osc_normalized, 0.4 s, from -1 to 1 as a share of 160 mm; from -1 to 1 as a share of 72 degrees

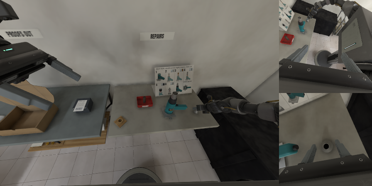R 609 -534 818, 53 -1 -85, -3 -100 0, 63. L 313 189 1344, -10 -74 -67, -99 1 13, 110. Base. Camera 131 -2 1501, 71 -2 -71, -2 -100 0

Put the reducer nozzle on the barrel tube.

[0.009, 0.006, -0.225, 0.000, 0.000, 0.000, -0.14, 0.000, 0.000, 0.000, 0.000, 0.000, 0.000, -1.00, 0.000, 0.000, 0.000]
